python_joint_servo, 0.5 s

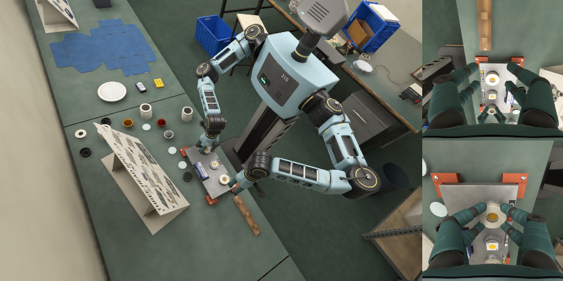R joints 52 7 -71 87 -129 97 70, 420 36 59, 0 1 -100, -100 -1 0, 20, tips 21 -17 128, 19 20 130, -19 22 130, -19 -22 130. L joints 93 70 -102 117 -93 82 47, 419 286 152, 0 0 -100, 100 1 0, 46, tips 19 31 131, 19 -31 131, -19 -32 131, -19 31 131. Torso joints 729. Base. Camera 801 388 944, -41 -36 -84, -85 50 19
right.servo_j([0.909, 0.129, -1.247, 1.513, -2.247, 1.701, 1.214])
right.gripper.move(0.020)
right.move_thumb(0.021, -0.017, 0.128)
right.move_index(0.019, 0.020, 0.130)
right.move_middle(-0.019, 0.022, 0.130)
right.move_ring(-0.019, -0.022, 0.130)
left.servo_j([1.624, 1.228, -1.772, 2.043, -1.629, 1.425, 0.826])
left.gripper.move(0.046)
left.move_thumb(0.019, 0.031, 0.131)
left.move_index(0.019, -0.031, 0.131)
left.move_middle(-0.019, -0.032, 0.131)
left.move_ring(-0.019, 0.031, 0.131)
torso.move(0.729)
base.move(0.000, 0.000, 0.000)

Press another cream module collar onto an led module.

right.servo_j([0.914, 0.123, -1.247, 1.508, -2.246, 1.708, 1.215])
right.gripper.move(0.039)
right.move_thumb(0.020, -0.030, 0.130)
right.move_index(0.019, 0.031, 0.130)
right.move_middle(-0.019, 0.032, 0.131)
right.move_ring(-0.019, -0.032, 0.130)
left.servo_j([1.623, 1.228, -1.773, 2.043, -1.631, 1.423, 0.826])
left.move_index(0.019, -0.032, 0.131)
